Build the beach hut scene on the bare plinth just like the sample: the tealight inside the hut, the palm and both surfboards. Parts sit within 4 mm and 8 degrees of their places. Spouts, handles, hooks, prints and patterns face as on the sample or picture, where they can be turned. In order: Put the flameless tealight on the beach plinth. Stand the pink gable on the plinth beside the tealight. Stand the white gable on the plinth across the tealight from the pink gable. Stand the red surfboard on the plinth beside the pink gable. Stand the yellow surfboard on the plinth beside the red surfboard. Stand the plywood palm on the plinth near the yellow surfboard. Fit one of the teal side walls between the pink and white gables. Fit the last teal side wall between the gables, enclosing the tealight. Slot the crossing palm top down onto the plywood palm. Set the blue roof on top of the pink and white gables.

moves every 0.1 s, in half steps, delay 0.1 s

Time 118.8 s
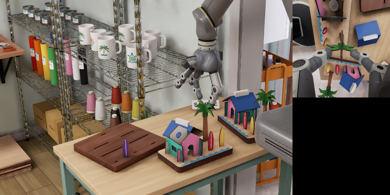C522 R547658640499600502447498585046t500464676i530623658m500534678r470621660e584525572

R494482508501482498500t500499500
R492482511503476500500i500501499m500501500
R489488514503470500500
R488494519502466497500
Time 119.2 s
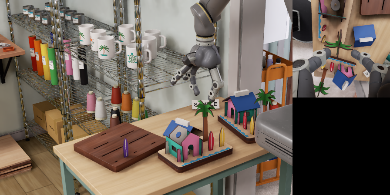C522 R545655643499600503430497571048t500463676i530625657m500535678r470625657e585525573

R488498519502464497500
R490500517504464498500
R490500517504466501500
R488500516504466501500
